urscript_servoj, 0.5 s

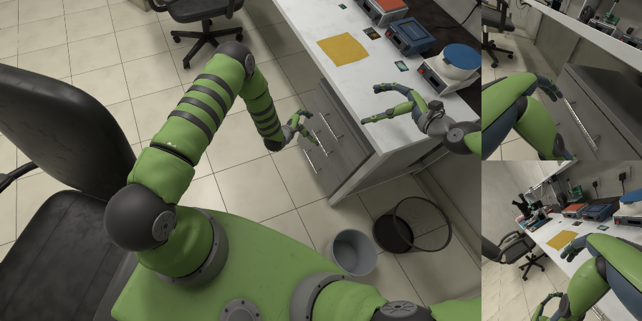R joints 47 48 46 117 -42 -10 37, 646 -127 885, 7 82 -57, 100 -8 0, 118, tips 15 -28 141, 23 110 144, 6 111 143. L joints 1 83 1 95 -7 -57 44, 702 -1 593, 41 -71 -57, -86 -50 0, 118, tips 15 28 141, 23 -110 144, 6 -110 143. Torso joints 420. Camera 31 25 1512, 40 19 -90, 41 -91 0
servoj([0.8275, 0.8304, 0.8053, 2.0419, -0.7360, -0.1831, 0.6488]) # right
rq_move(0) # right
set_thumb([0.015, -0.028, 0.141]) # right
set_index([0.023, 0.110, 0.144]) # right
set_middle([0.006, 0.111, 0.143]) # right
servoj([0.0174, 1.4530, 0.0162, 1.6573, -0.1137, -0.9917, 0.7635]) # left
rq_move(0) # left
set_thumb([0.015, 0.028, 0.141]) # left
set_index([0.023, -0.110, 0.144]) # left
set_middle([0.006, -0.110, 0.143]) # left
set_torso([0.420])

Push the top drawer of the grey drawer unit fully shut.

halt
